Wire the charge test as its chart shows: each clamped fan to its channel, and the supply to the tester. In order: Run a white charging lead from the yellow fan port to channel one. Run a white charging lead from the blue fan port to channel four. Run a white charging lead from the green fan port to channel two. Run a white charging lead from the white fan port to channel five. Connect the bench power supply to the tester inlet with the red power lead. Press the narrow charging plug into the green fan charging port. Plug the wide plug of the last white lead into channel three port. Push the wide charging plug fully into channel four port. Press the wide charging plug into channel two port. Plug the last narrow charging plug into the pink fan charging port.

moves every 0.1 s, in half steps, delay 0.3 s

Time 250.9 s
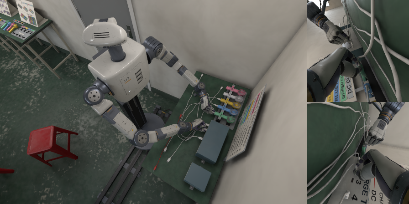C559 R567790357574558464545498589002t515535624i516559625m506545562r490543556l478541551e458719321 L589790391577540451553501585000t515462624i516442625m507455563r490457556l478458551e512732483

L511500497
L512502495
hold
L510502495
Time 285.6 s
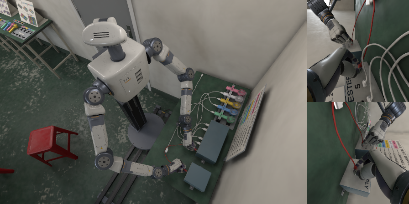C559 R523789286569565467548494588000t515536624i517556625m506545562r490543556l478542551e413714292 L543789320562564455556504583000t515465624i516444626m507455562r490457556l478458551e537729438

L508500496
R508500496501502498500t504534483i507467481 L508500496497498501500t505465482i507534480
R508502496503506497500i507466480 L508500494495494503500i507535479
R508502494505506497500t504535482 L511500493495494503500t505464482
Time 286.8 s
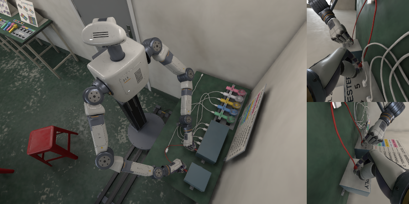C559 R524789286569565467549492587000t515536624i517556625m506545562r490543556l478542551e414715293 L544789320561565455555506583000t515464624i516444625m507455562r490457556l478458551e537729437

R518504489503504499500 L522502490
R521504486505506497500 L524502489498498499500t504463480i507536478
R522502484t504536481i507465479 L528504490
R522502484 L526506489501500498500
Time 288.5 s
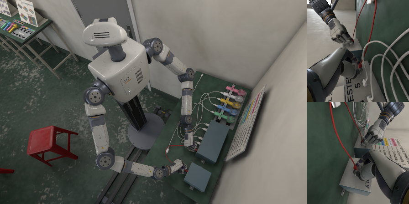C559 R525789285569564467550490586006t515532624i516561625m506545562r490543556l478542551e414715294 L545789319562564454555506583005t515468624i516439626m507455562r490457556l478458551e538728437

R463450524l501498503 L480462510l500500503
R448452540500506500500m500500502r500500502l501499503 L467458519m500500502r500500502l500500502
R440460552500516500500t500501500m500500502r500500502 L457458529m500500502r500500502
R450474560501526503500m500500502r500500502 L465466550r500500502
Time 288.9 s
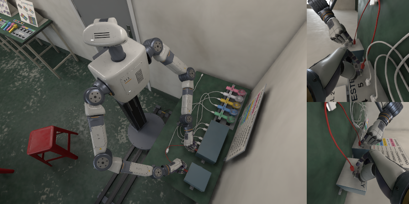C559 R523785286569564467550490586010t515529624i515565626m507544569r490541562l478540556e410712291 L544786320561564454555506583010t515471624i515435625m507456570r490459561l478460556e539727438

R467484559503534503500m500500502r500500502 L482470565499500497500m499500502r500500502l501500501
R481494555505536506500m500500502 L510480574r500500502e515480574
R486498550506538508500m500500502 L530486579497500495500m500500502r500500502e516472576
R490498545506538508500 L543492576m500500501l500501501e513470578
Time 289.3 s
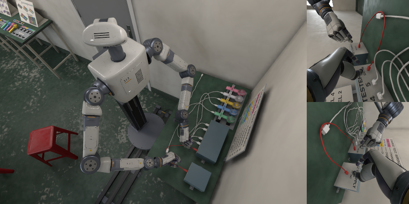C559 R511776297564565459561491579010t515530624i515565626m507544571r490541564l479539559e397704286 L537777328562564454555506583010t515471624i515435625m507456572r490460564l478460558e541725448

R490500545508538509500e523516507 L544492574497500497500e508470576
R490502545508538507500e526526512 L548494574e504468573
R491502543506538506500 L550496574499500496500e499466571
R493502544503538503500 L553496571499498496500e496468566
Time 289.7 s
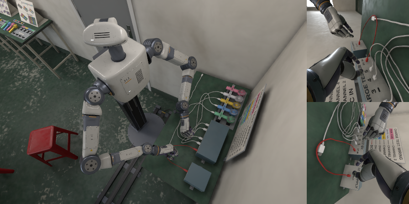C559 R508775305550569448578491562009t515530624i515565626m507543573r490541565l479539559e399705286 L541774341563562453556506583010t515471624i515435625m506457574r490460566l479461559e543721460

R495502542499540502500 L553496571497498495500e490470564
R494504544496540501500 L553498571
R494504544494540500500 L553498571497500495500
R495506542490538499500 L554498569
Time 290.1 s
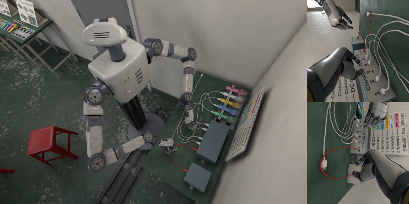C559 R505776315530574439593492536009t515530624i515565626m507543574r490541565l479539559e405714292 L553773358565560453555506583010t515471624i515435625m506457574r490460566l479461560e543713478

R498506541485538500500 L554500569497500495500
R498506541483538501500 L556500570
R498508539482538503500 L554502569499498497500
R498508539484538503500e554542574 L551500564499498497500
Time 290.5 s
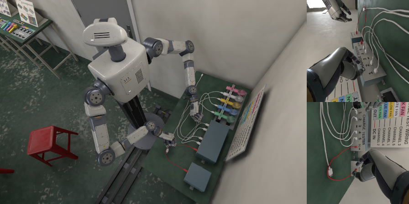C559 R503777323512571430599493510009t515530624i515565626m507543574r490541565l479539559e413726304 L563772372566557452555506583010t515471624i515435625m506457574r490460566l479461560e538708490

R499508537486538504500e554536574 L547502559497500495500
R499510535489536503500e549530570 L543504551
R499512531491532503500 L539510544
R500514525493526502500 L532514531499498497500
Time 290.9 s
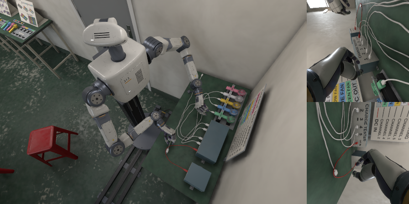C559 R502778330494564423599494488009t515530624i515565626m507543574r490541565l479539559e420734315 L573772384568555451555506583010t515471624i515435625m506457574r490460566l479461560e533707496

R505518518495522503500 L526520519
R508524509 L517520507
R508526500500506500500 L511518499
R506518495 L503512497
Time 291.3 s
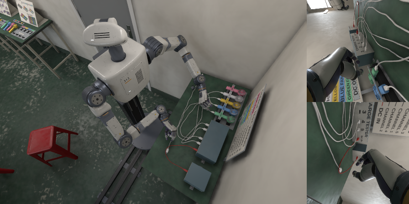C559 R501780336475558422594494466009t515530624i515565626m507543574r490541565l479539559e429739328 L581774394569553451555506583010t515471624i515435625m506457574r490460566l479461560e528709499

hold
hold
hold
hold
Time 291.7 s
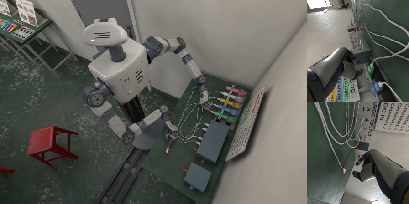C559 R502784337470557424591494460009t515530624i515565626m507543574r490541565l479539559e431740333 L583777394569553451555506583010t515471624i515435625m506457574r490460566l479461560e526712498

R500512500t500503500i500496500 L505510497
R500526500499500502500t501509498i501490498l500501500 L510520495
R499542502t500503500i500496500 L515534492
R501552503t501510497i502489496m500500499 L517542493
R499552502t499497501i499502501m500500501 L513544493
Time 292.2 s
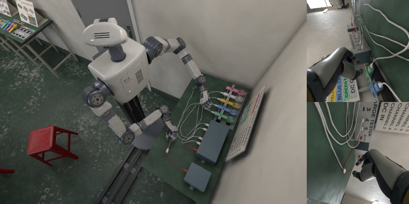C559 R502785337470557424591494460008t515530624i515564626m507543574r490541565l479539559e431740333 L583778394569553451555505583010t515471624i515435625m506457574r490460566l479461560e526712497

R500544500t499497501i499504501 L508538496
R500532500 L503528499
R500520500502498501500 L500518500
R500510500 L500510500
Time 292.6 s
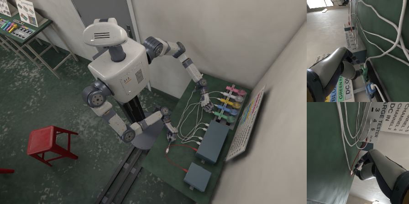C559 R502795338469557424591495460000t516538623i517554623m507543573r490541565l479539559e432741337 L586786393569553451555506583010t515471624i515435625m506457574r490460566l479461560e525718492

hold
L500500500
hold
Rt501499500
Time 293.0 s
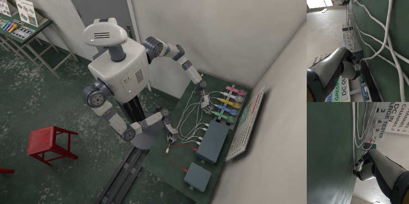C559 R502799337470557424592496460004t514533624i515561625m507544575r490541565l479539559e432741339 L587790392569553451555506583010t515471624i515435625m506457574r490460566l479461560e524721489

Rt501505500i501495500 Lt500496500i501504500
R500502500
R500504500i501495500 Lt500496500i500504500
Rt501505500i501494500 Lt500497500i500504500
Rt501505500i501493499 Lt500497500i500504500
Rt501505500 Lt500497500i500503500
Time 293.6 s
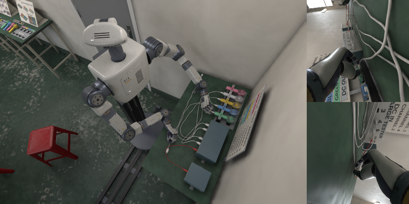C559 R503799337470557424592495461000t514537624i516558626m507544575r490541565l479539559e432741339 L587790392569553451555505583005t515468624i516439625m506457574r490460566l479461560e524721489

Rt501506498i502489497 Lt500495498i501506498
R498504499t502518493i504477491m500500497r500500498l500500498 Lt501482494i503518493m500500497r500500498l500499498
Rt504528486i507466483r500500497 Lt503471487i505528486r500500497l501500497
Rt505529484i508464480m500500497l501500497 Lt504469485i506530484m500500497l501499497
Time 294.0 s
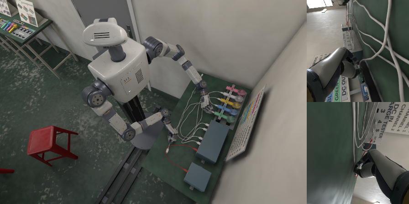C559 R503799337470557424592495461000t514541625i516555626m507544575r490541565l479539559e432741339 L587790392569553451555505583002t515466624i516441626m506457574r490460566l479461560e524721489

Ri507465480m500500497r500500497 Lt504468485i506530484m500500497r500500497l501499497
Rm500500497r500500497l501501498 Lm500500497r500500497
Rt508525486m500500497l500500498 L500500500t505466483i507534481m500500497l500500498
Rm500500497r500500497l500500498 L503500499t505465482i507534480m500500497r500500497l500500498
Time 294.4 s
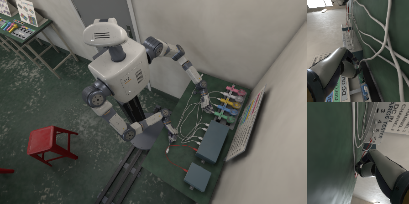C559 R503799337470557423592495461000t511547622i517551626m507544571r490541563l479539556e432741339 L587790392569553451555505583000t515464624i517443625m506456571r490460563l479460557e524721489

Rm500500497l500500498 L505500497m500500497l500500498
Rm500500497r500501497l500501498 L508500496t506465481m500500497r500499497l500499498
Rm500500497l500501498 L510498495
Rm500500497r500501498 L513498493i507535480m500500497l500499498
